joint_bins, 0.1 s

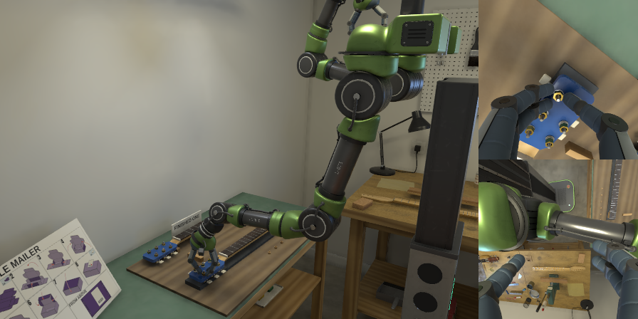R joints 14 93 114 9 104 -9, 222 -273 1747, -17 4 -98, 99 0 -17, 90, tips 0 -54 146, 12 53 147, -12 53 147. L joints 2 8 78 -22 -52 -145, 576 266 929, 0 0 -100, 88 47 0, 12, tips 0 15 145, 12 -14 146, -12 -14 147. Torso joints 835. Base. Camera -177 1191 1672, 53 -81 -27, -84 -55 1

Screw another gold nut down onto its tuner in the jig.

128 128 128 128 128 128 182 128 128 128 128 128 128 128 128 128 125 135 118 116 106 166 26 128 128 128 128 128 128 128 128 128 128 128 128 128
